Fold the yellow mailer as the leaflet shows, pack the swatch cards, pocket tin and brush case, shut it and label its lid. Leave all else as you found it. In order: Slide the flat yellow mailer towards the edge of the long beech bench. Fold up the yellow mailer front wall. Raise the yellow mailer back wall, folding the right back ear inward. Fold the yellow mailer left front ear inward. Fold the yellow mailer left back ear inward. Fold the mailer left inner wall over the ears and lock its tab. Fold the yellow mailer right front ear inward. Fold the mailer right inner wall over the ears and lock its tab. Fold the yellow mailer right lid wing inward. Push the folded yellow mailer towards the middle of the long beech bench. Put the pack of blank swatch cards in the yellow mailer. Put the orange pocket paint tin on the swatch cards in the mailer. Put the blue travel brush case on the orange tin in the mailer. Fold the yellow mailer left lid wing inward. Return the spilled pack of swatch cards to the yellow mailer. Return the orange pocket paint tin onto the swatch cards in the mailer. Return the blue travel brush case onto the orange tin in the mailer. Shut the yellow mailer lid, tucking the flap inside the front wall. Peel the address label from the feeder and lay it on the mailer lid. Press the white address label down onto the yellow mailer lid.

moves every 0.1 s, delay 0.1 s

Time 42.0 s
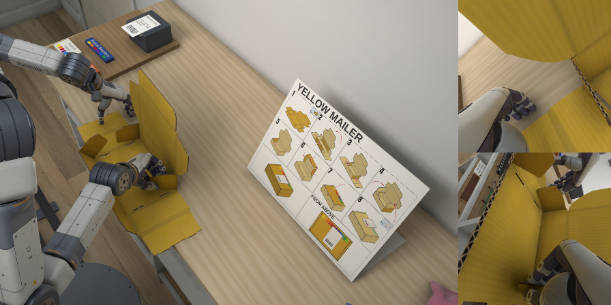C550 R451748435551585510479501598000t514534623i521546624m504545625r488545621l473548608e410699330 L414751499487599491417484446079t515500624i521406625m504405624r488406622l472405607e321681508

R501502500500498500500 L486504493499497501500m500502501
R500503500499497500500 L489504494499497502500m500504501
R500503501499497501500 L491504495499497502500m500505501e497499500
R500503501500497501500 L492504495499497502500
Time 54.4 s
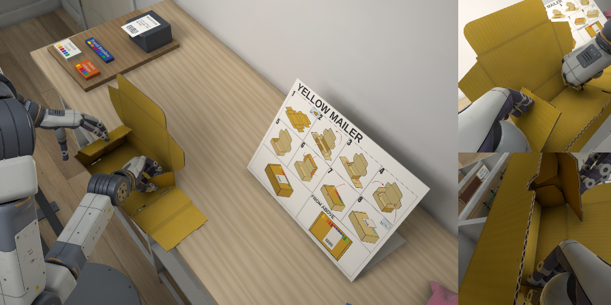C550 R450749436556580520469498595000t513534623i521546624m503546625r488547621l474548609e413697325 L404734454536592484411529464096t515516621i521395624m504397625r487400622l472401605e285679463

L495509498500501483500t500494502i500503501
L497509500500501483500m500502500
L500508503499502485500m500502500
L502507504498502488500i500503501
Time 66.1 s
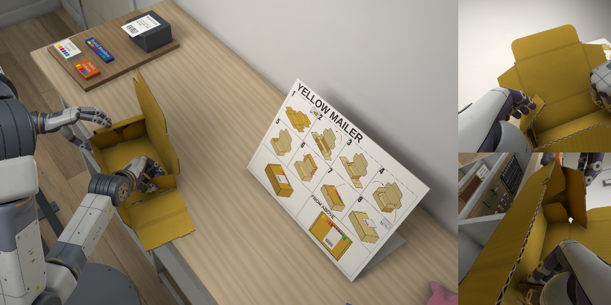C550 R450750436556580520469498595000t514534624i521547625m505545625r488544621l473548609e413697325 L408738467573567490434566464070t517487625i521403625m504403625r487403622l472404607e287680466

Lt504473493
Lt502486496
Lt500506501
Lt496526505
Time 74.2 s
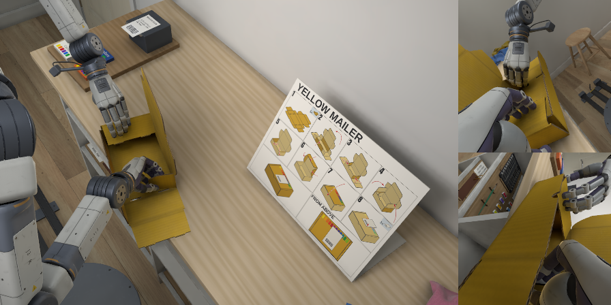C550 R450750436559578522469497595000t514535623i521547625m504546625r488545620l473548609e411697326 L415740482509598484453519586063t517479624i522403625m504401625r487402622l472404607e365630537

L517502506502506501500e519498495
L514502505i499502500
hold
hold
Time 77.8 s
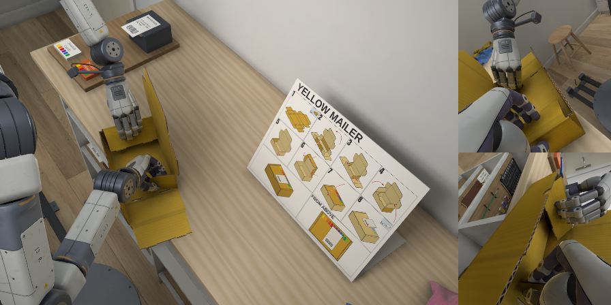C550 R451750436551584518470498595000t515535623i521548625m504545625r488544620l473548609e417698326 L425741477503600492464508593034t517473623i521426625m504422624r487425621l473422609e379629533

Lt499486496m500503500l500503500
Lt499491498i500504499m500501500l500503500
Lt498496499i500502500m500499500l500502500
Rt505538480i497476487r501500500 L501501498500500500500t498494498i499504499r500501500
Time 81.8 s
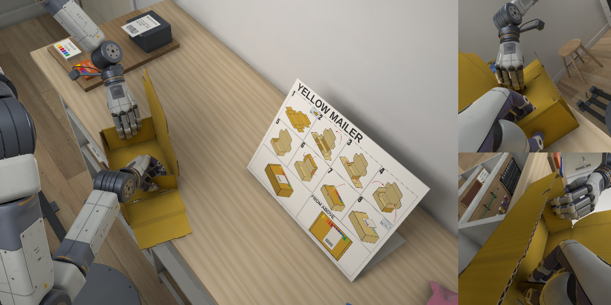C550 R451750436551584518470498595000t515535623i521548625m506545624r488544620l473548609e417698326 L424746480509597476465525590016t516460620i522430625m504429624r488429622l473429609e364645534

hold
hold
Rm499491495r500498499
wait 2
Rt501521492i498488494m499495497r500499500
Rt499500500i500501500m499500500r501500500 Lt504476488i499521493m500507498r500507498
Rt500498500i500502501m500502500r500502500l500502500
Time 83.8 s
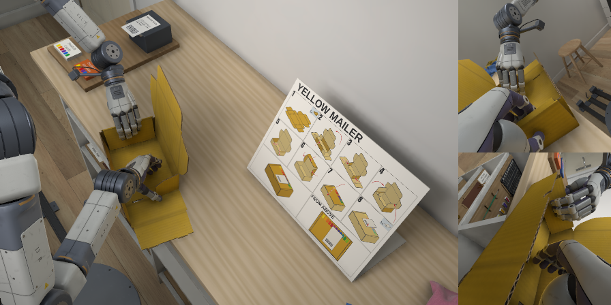C550 R451750436551584518469498595079t515500624i521593625m504594625r487593622l473591608e417698326 L424746480509597477465525590015t516459620i522430625m504429624r487430622l473429609e364645534

R502500496500494500500
R502500494500491500500
R502501494500491500500 Lt503477488m500508497
R502500495500491500500
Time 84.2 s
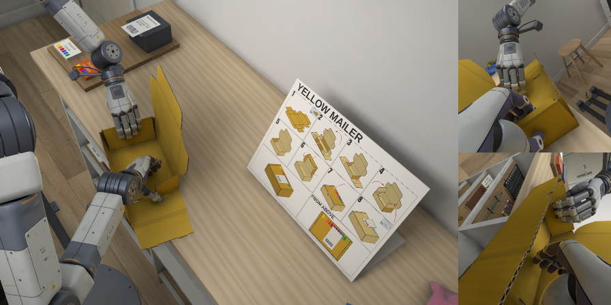C550 R451750435549584522463498593079t515500624i521593625m504594625r487593622l473592608e423696324 L424746480509597477465525590015t516459620i522430625m504429624r487430622l473429609e364645534

R501500494500490500500
R501488494500494502500
R499469493500502504500
R496460493501511508500 Lt502477489i498522493
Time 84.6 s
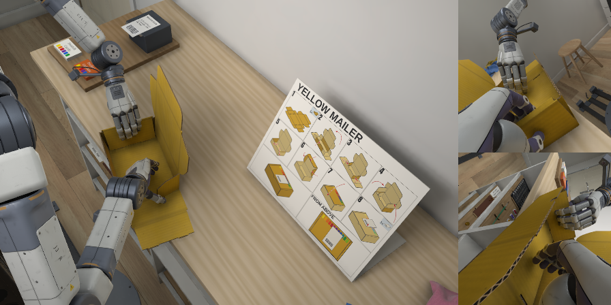C550 R452749433546584528452498588078t515500624i521593625m504594625r487593622l473592608e434691320 L424746480509597476465525590015t517459620i522430625m504429624r487430622l473429609e364645534

R495468494501518513500
R496478494501523516500
R497485495500524516500
R497489495500524516500e456510510
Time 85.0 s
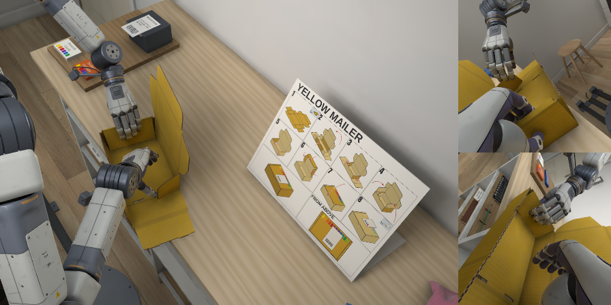C550 R450735430537591520473490596078t515500624i521593625m504594625r487593622l473592608e426692318 L423746480509597476465525590015t516459620i520430625m504429624r487430622l473429609e364645534

R497490495501524516500
R497491495501524516500
R497492495502524515500
R496494496503524515500
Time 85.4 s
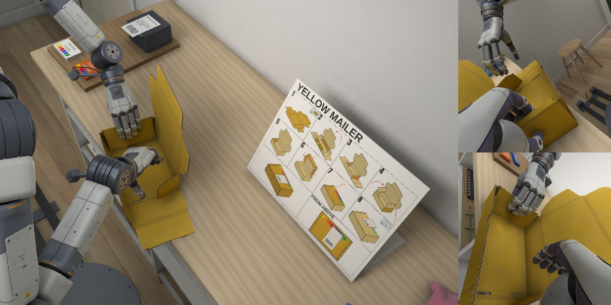C550 R447731427520597511510487599078t515500624i521593625m504594625r487593622l473592608e409695322 L423746480509597476465525590015t516459620i520430625m504429624r487430621l473429609e364645534

R495495496505525515500
R494496496506525513500e465495507
R493498497508524512500e474492499 Lt502478490
R492499498509524511500e476489496
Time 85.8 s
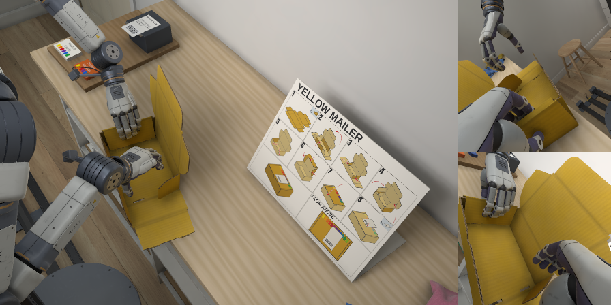C550 R445729426503599513546487588078t515500624i521593625m504594625r487593622l473592608e392695327 L423746480509597476465525590015t516459620i520430625m504429624r487430621l473429609e364645534

R492500499510525510500e472487498
R490502500512525509500e468485499
R488505501513524509500e464483502
R488508501513524508500e461481507
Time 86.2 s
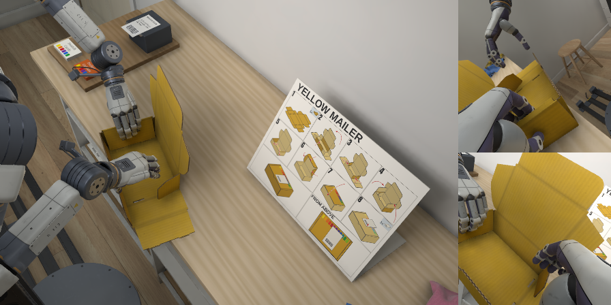C550 R441729425495596528575485564078t515500624i521593625m504594625r487593622l473592608e381690326 L423746480509597476465525590015t516459620i520430625m504430624r487430621l473429609e364645534

R488512501513525508500e459479513
R490522501510521506500e470485512
R493535501507513504500e490496507
R501533502503506502500e510507500
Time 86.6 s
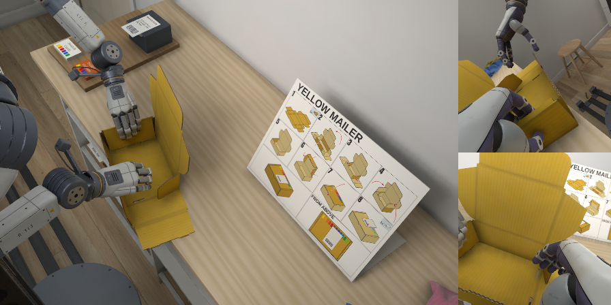C550 R436734426497589545593486533078t515500624i521593625m504594625r487593622l473592608e367682330 L423746480509597476465525590015t516459620i520430625m504430624r487430621l473429609e364645534

R510517504501502501500e521513495
R513503505e524513494
R512499504e520511494
R508499503e514507496
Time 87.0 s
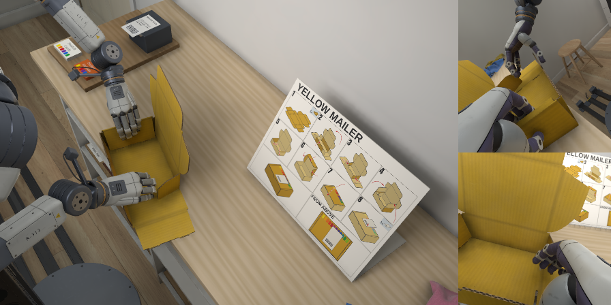C550 R438742428498588548595487528078t515500624i521593625m504594625r487593622l473592608e373686329 L423746480509597476465525590015t516459620i520430625m504430624r487430621l473429609e364645534

Re506503498
hold
hold
Rt501502500
hold
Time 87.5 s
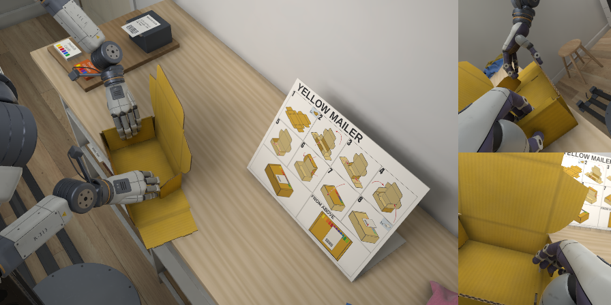C550 R440742428498588548595487528079t515499624i521593625m504594625r487593622l473592608e376688328 L424746480509597476465525590014t516459620i520430625m504430624r487431621l473429609e364645534

R500499499
hold
R500499500
hold
Lt501479490
hold
R500500500t501502501 L500502498500499500500t500489496i501511497m500504499r500503499
L501501497502499501500t501500500i500500501m500501500r500500501
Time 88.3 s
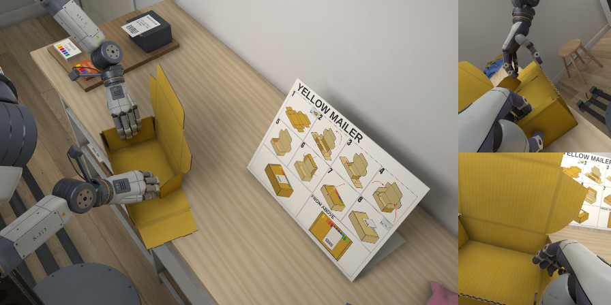C550 R440742428498588548595487528078t515500624i521593625m504594625r487593622l473592608e376688328 L424746479509597476465525590014t516459620i520430625m504430624r487431621l473429609e364645534

L501500495504499502500t500501500i500499500m500499500r500499500l500499500
L501501494505499502500m500499500r500499500
Rt500499500 L502503494506498502500
L502505494506498503500
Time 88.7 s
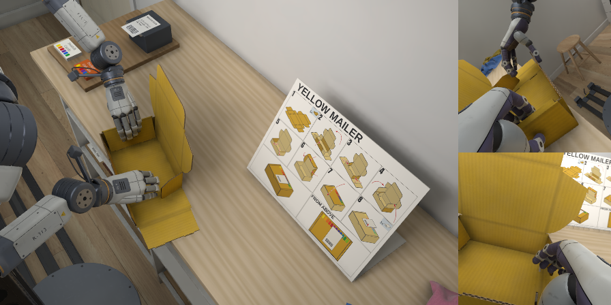C550 R440741428498588548595487528077t516502625i521593625m504594625r487593622l473592608e376687328 L424746479507598481463520591020t516462621i520428625m503428624r487430622l473428609e367642534

Rt499499499 L502506494505499503500
L501507495505499502500t500496499
L501508495505498502500
L501509494505498503500
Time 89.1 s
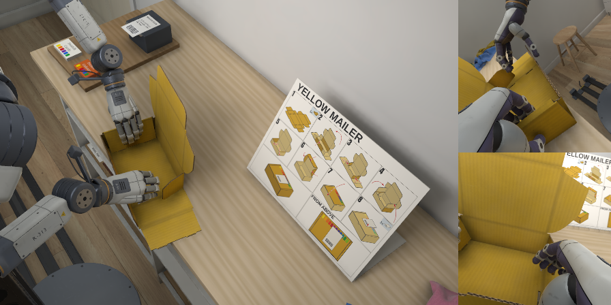C550 R440741428498588548595487528078t515501624i521593625m504594625r487593622l473592608e376687328 L424747477504599489460512591021t515464621i520427625m503428624r487429622l473428609e373639533

L501508495504499502500t500494498m500501499
L501507496i499502500r501501499
Lt500493498
Lt501492498i499503500
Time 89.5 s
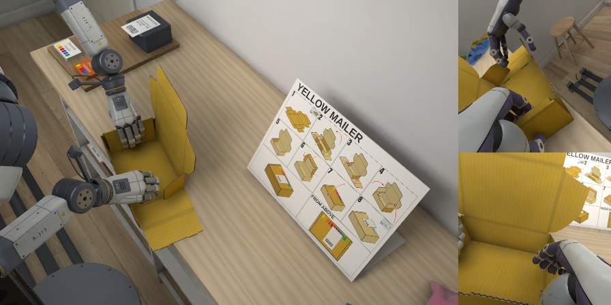C550 R440741428498588548595487528078t515501624i521593625m504594625r487593622l473592608e376687328 L425750476502600495459506591021t515463621i520427625m503428623r487429621l473428609e378638532

Lt500505502i502502500m501498502r500499500l500501500
L500503498t500503501i502504499m501499501
Lt500501501
Li500502500
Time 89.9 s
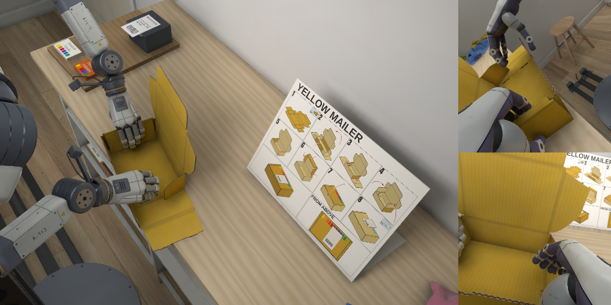C550 R440742428498588548595487528078t515501624i521593625m504594625r487593622l473592608e376687328 L425750476502600495459506591025t515466623i520428625m504426625r488428621l473429609e378639532

R500499501t500495500i500505500m500505500r500506500l499507497
R500495501496499499500t500487499i500510500m500513500r500513500l499509496e508504497 Lm500500501
R502490500492498498500e517507495 Lt501500500l500501500
R505489499490498498500i500507499l499507497e521508495 Lt501502501
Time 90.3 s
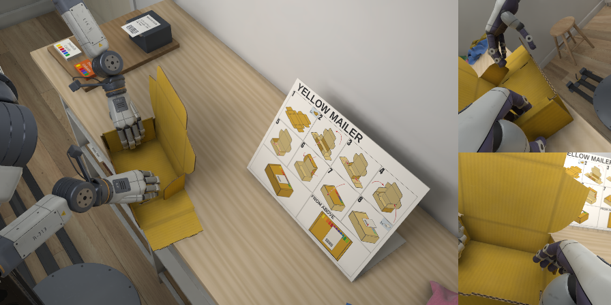C550 R440741428498589546595487529089t515495624i521599626m504599625r487599622l473595607e377688327 L425750476502600495459506591025t515466623i520427625m504427624r488428621l473429609e378639531

R507491498491498499500l499507496e521508497 Li500501500r500499501
R507495497492498499500r500501500e520508498 Lt500502501
R506497497492498499500e519508499 Lt499502500
R507499497492498499500l500501500e516507501 L500500501501500500500
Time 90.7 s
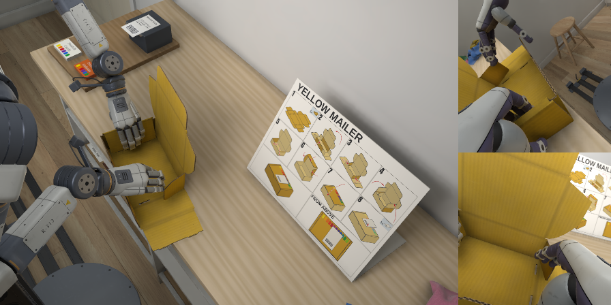C550 R442737427499594535594488533096t515488623i521604625m504606625r487606622l472603603e385691326 L425751476502600495459506591027t516469624i520427626m504427625r487427622l473430609e378639531

R507499497493498499500l500499501e511505502 Lt500502500m500499500r500501500
R507500497496499499500l500499501e508503501 Lt500501500
R506501497l499500500
R506505498l500501500
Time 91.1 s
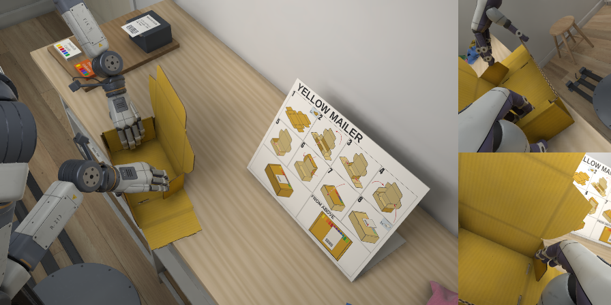C550 R445737425500597526593490536096t515488623i521604625m504606625r487607622l472604602e390693326 L425751476502600495459505591030t515471624i520427626m504426625r488428622l473430609e378638531

R505508500 Lr500501500
R501508501
R498507500
R495506498
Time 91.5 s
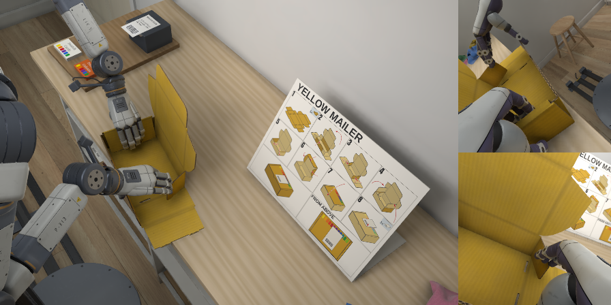C550 R447739425500597526593490536096t515487623i521604625m504606625r487607622l472604602e392694326 L425751476502600495459505591030t515471624i520427626m504426625r488429622l473430609e378639531

R495506498 Lr500501500
R497504499r501498500
Rm499500500
Rr501497500 Lt500499500
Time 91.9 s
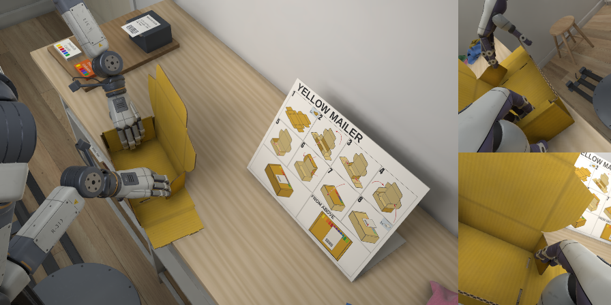C550 R445741425501597526593490536096t515487623i521604625m505606625r487609621l472605602e390693326 L425751476502600495459505591030t515471624i520427626m504426625r488429622l473430609e378639531

Rm498500500
Rr501496501
R500498500
R501492500
R504489501499502499500m498501500r502496501e504503502
R508491502498505498500r502497501e507506506
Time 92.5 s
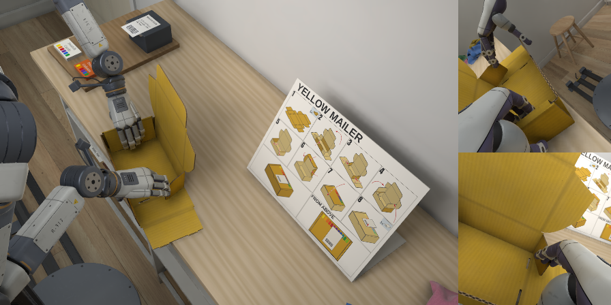C550 R445740424500597526593490536096t515488623i521604625m504605626r487607621l472605602e390693326 L425751476502600495459505591030t515471624i520427626m504426625r488429622l473430609e378639531

R508496502497506497500m498503499e507506507
R506502502 Lt500501500
R501506501m500501499r500501500
R499506499m501500500
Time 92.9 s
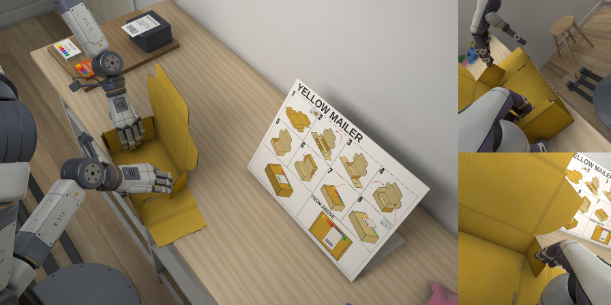C550 R448738425505597523594488531096t515487623i521604625m503607625r489604622l472605602e393695328 L425751476502600495459505591031t515472624i520427626m504426625r488430622l473430609e378638531

R497507498r499502500 Lt500499500
R497507499500500501500m502498501 Lt500498500r500501500
R497506499m502498502 Lm500501500
R498505500m502498502
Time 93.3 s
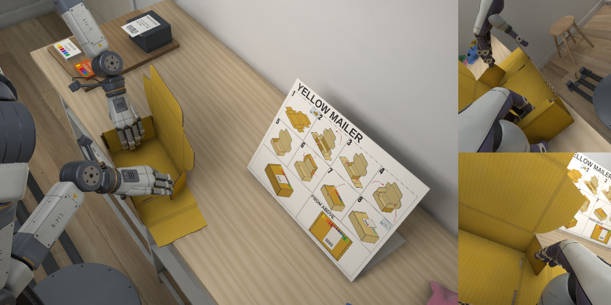C550 R448740424506597523594487530096t515487623i521604625m503608624r488607622l472605602e392694327 L425751476502600495459505591031t515472624i520427626m504426625r488430622l473430609e378639531

hold
hold
Rm499500499 Lt500499500
Lm500499500
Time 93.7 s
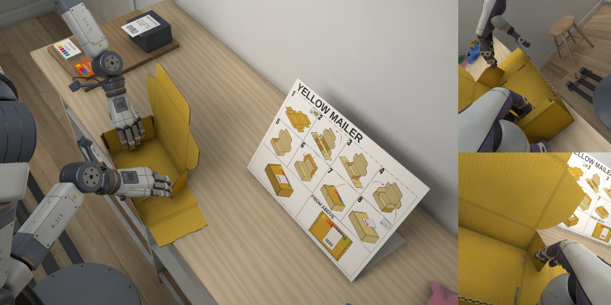C550 R447741424505597523594488530096t515488623i521604625m505606626r488607622l472605602e391694327 L425751476502600495459505591030t515472625i520427626m504427625r488430622l473430609e378639531

hold
hold
R499500500
Lt499500500
hold
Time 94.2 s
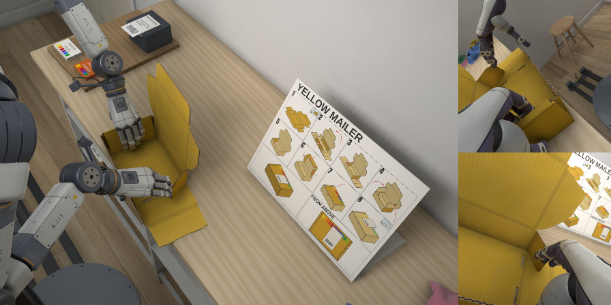C550 R447741424505597523594488531096t515488623i521604625m504606625r488607622l472605602e391694327 L425751476502600495459505591031t515472625i520427626m504426625r488430622l473430609e378639531

Li501501500
hold
Rt500494497
Rt499485493
Lt500499500
hold
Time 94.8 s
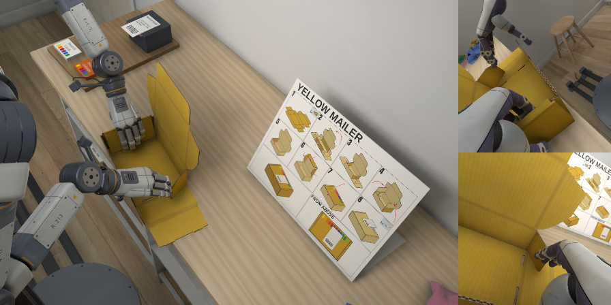C550 R447741424505597523594488531096t514479619i521604625m504606625r488607622l472605602e391694327 L425751476502600495459505591031t515472625i521427626m504426625r488430622l473430609e378639531

hold
hold
hold
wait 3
R502490500497499504500
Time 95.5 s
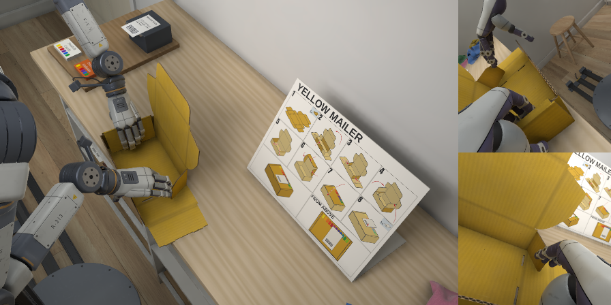C550 R447741424505597523594488531096t514473616i521604625m504606625r488607622l472605602e391694327 L425751476502600495459505591031t515472625i521427626m504426625r488430622l473430609e378639531

R505481501493497508500
R511480506492496509500
R516485511492496508500e536518523
R516493512495498505500e532514520
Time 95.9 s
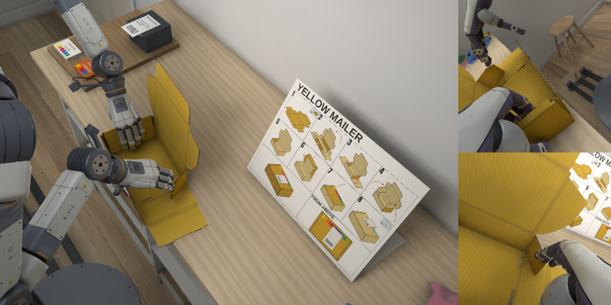C550 R449735425495599515594500535096t514473616i521604625m504606625r488607622l472605602e397698331 L425751476502600495459505591031t515472625i521427626m504426625r488430622l473430609e378639531

R514500509498499502500
R507505505
R502506501 Lt500499499
R498506499501500498500
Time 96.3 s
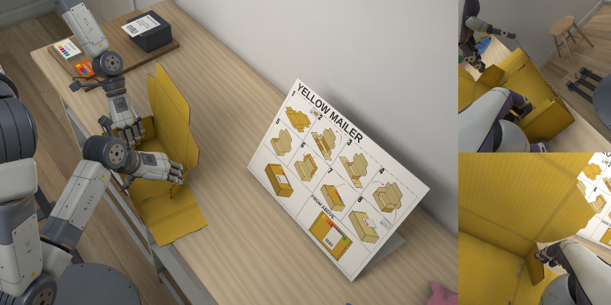C550 R454735428492599511593504536096t514473616i521604625m504606625r488607622l472605602e406702337 L425751476502600495459505591031t515472625i521427626m504426625r488430622l473430609e378638531

R495508497501500496500
R494510497502500494500
R493512497503500493500 Lr500501500
R494512497503500492500 Lt501497500i499502500m500501500
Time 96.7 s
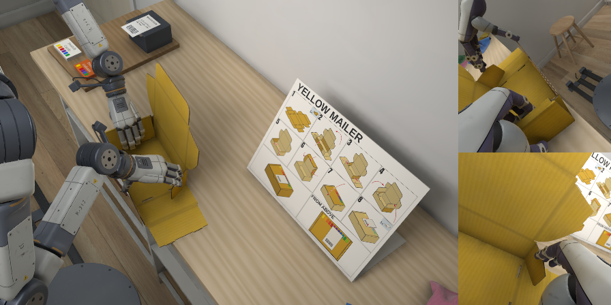C550 R453736428500599515593495536096t514473616i521604625m504609624r488607622l472605602e403700334 L425751476502600495459505591031t515472624i521427626m504426625r488430622l473430609e378639531

R496512498503500492500
R498509499502500495500
Rt500502501 Li500502499r500501500l500501500
Rt500503502
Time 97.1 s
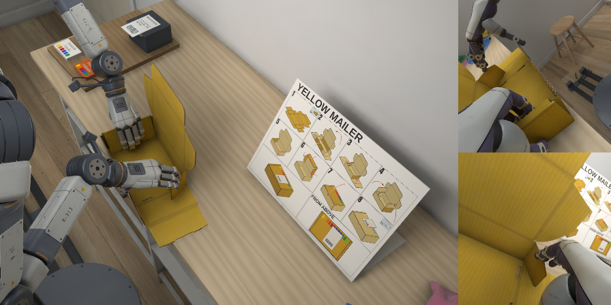C550 R452739427510598519592483535096t514472616i521604625m504610624r488607622l472605602e398698330 L425751476502600495459505591030t515471625i521427626m504427625r488431622l473430609e378639531

Lt500499500
hold
Li500501500
Rt500499500
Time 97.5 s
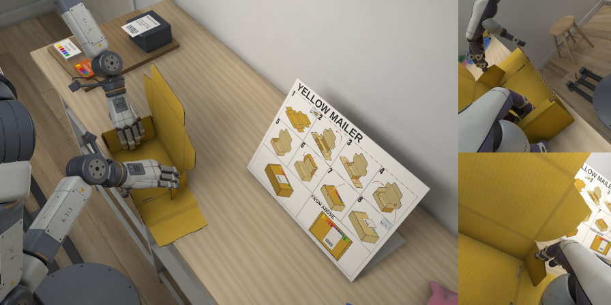C550 R452739427510598519592484535096t514474617i521604625m504610624r488607622l472605602e398697330 L425751476502600495459505591030t515472625i521428625m504427625r488431622l472431609e378639531

Rt501508504
Rt501508504
Rt500504502
Rm500497501
